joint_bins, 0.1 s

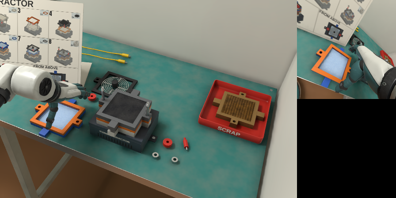R joints -9 10 109 8 -63 4, 400 -276 45, 0 0 -100, 100 -1 0, 96, tips 16 -27 114, 21 120 115, 4 120 117, -12 121 112, -29 117 92. Torso joints 451. Base. Camera -126 -735 733, 68 25 -69, 39 -92 6

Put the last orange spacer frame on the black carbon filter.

128 127 123 128 133 127 255 128 128 128 128 128 128 128 128 128 128 128 128 128 128 128 128 128 128 128
